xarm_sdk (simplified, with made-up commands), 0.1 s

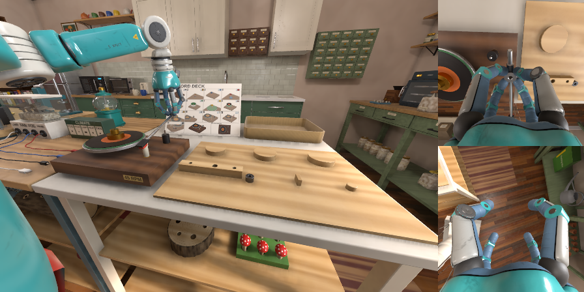R 440 -390 321, 47 -12 -87, -48 -87 -13, 76, tips 0 -45 123, 44 0 123, 0 44 123, -45 0 123. L 435 514 178, 15 7 -99, 95 -27 12, 17, tips 0 14 123, 16 0 122, 0 -16 123, -15 0 123. Base. Head 40 23. Camera 147 60 267, 70 59 -39, 65 -76 0
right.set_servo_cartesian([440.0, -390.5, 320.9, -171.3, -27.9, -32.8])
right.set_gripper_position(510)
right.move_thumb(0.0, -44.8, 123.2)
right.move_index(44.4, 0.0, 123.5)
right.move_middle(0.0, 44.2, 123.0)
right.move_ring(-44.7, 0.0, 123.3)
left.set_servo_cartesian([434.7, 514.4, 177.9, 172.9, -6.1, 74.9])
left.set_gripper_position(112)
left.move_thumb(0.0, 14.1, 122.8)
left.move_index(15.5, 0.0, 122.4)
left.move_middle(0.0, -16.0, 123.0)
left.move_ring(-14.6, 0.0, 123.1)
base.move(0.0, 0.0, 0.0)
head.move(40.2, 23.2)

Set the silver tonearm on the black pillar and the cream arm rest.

right.set_servo_cartesian([440.0, -390.4, 321.2, -171.3, -27.9, -32.8])
right.set_gripper_position(509)
right.move_thumb(0.0, -44.9, 123.2)
right.move_index(44.8, 0.0, 123.5)
right.move_middle(0.0, 44.4, 123.1)
right.move_ring(-45.2, 0.0, 123.4)
left.set_servo_cartesian([415.8, 548.1, 164.5, 178.2, -1.7, 73.0])
left.set_gripper_position(9)
left.move_thumb(0.0, 4.1, 117.8)
left.move_index(0.5, -1.0, 114.4)
left.move_middle(0.0, 1.0, 114.0)
left.move_ring(1.6, -1.0, 114.8)
head.move(40.1, 23.2)
